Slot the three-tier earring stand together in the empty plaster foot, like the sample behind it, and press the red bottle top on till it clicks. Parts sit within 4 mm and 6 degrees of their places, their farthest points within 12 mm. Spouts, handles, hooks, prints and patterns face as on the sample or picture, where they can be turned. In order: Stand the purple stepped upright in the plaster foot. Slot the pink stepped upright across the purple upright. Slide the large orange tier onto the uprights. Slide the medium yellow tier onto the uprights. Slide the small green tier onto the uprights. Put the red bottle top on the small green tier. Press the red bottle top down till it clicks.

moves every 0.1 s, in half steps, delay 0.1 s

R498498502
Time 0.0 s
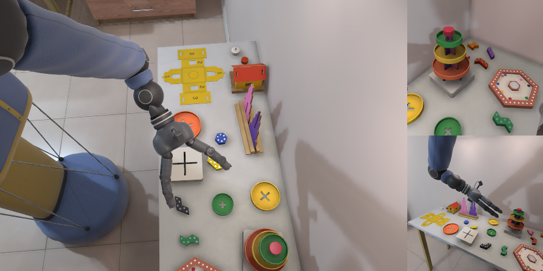C565 R491688301547552428417499445152t500408677i515590678m485590678e431554308

B500503499
B499510498
B498519495
B498529493
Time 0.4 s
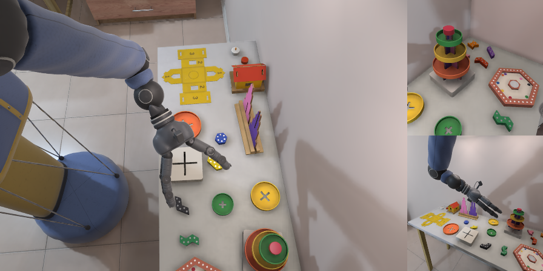C565 R491688302546552428416499445152t500408677i515590678m485590678e431554309

B497538491
R499496506 B496546489
B496553487
B496560485
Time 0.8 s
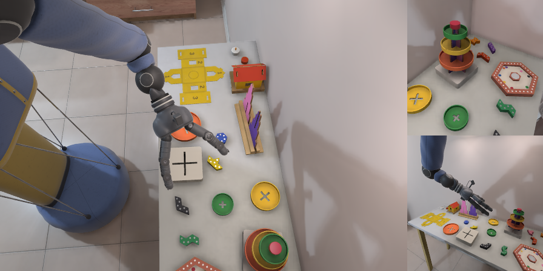C565 R490688315544552427415499448152t500408677i515590678m485590678e430554322

B496564484
B495568483
B495570483
B495570483
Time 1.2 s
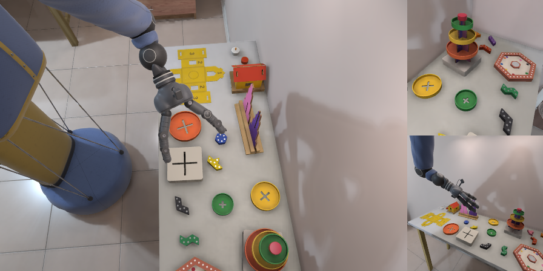C565 R488688334541552425412499452152t500408677i515590678m485590678e429554343

B495569483
B495567484
B495563485
B496558486
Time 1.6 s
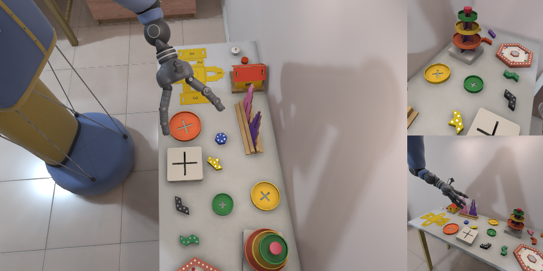C565 R487688354537552423410499456152t500408677i515590678m485590678e428554365

B496552487
B497544489
B497536491
B498526494
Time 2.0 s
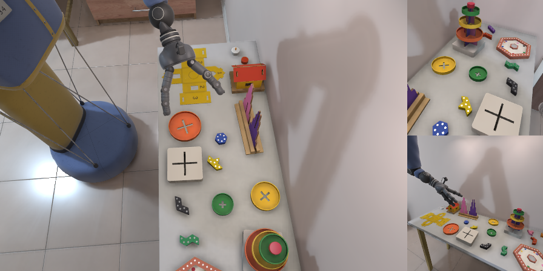C565 R487688367534552422409499459152t500408677i515590678m485590678e429554383

B498517496
hold
hold
hold
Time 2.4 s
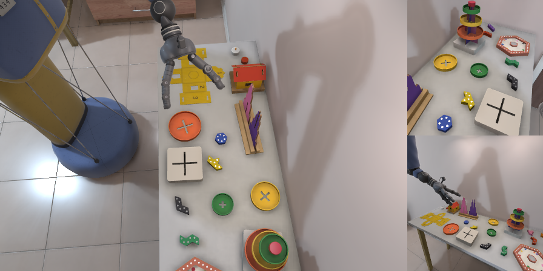C565 R487688372533552421408499460152t500408677i515590678m485590678e429554389

hold
hold
hold
R498488510500496500500t500508500i500492500m500492500e492488506
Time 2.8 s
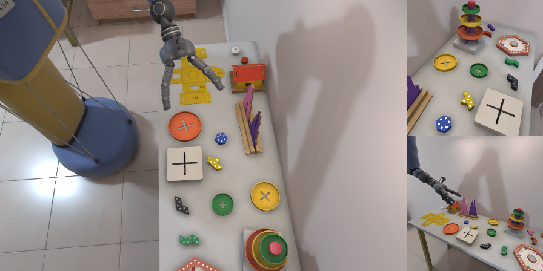C565 R487688372533552421408499460152t500408677i515590678m485590678e429554389

R498476516502494502500t500512500i500488500m500488500e480470514
R496464524504488506500t500511500i500489500m500489500e464450516
R496454530508482508500t500509499i500490499m500490499e456440496
R496448534510476510500t500507499i500489499m500489499e450436464
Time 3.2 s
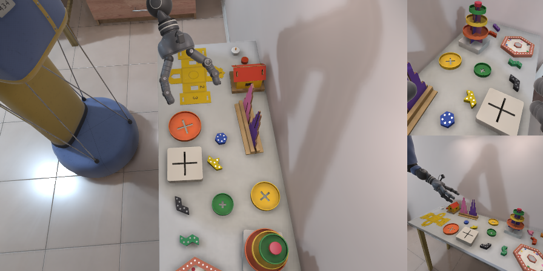C565 R487683375537554425411497454135t500420677i515578679m485578679e424547392

R494444534512470512500t500506500i500489500m500489500
R494446532512468514500t500506500i500488500m500488500
R496448530514468514500t500507500i500488500m500488500
R496450532514468512500t500508500i500488500m500488500e451466394
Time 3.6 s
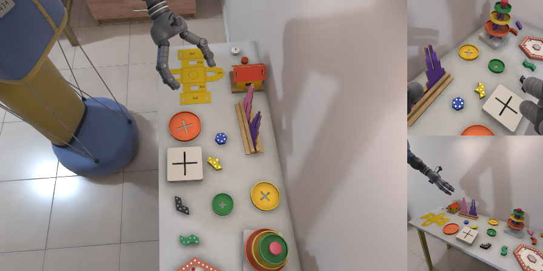C565 R486672382547564439423494436112t500429677i515564678m485564678e412534382

R496448532514468512500t500508500i500488500m500488500e451474390
R498448532514468514500t500509500i500488500m500488500
R500446532514468514500t500509500i500495500m500495500
R500446534512468512500t500509500i500495500m500495500e457500390
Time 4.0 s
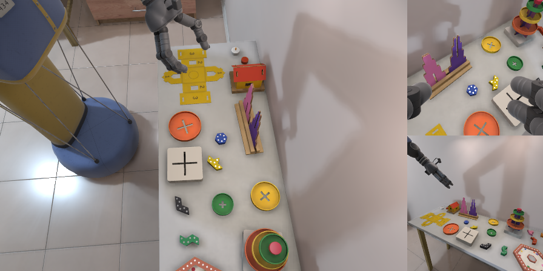C565 R486662389552574457441495419088t500439677i515549678m485549678e401526362

R506442536512468512500t500509500i500496500m500496500
R518440540514468512500t500510500
R534440542512470512500t500501500i500498500m500498500
R558466528506476508500t500504500i500495500m500495500
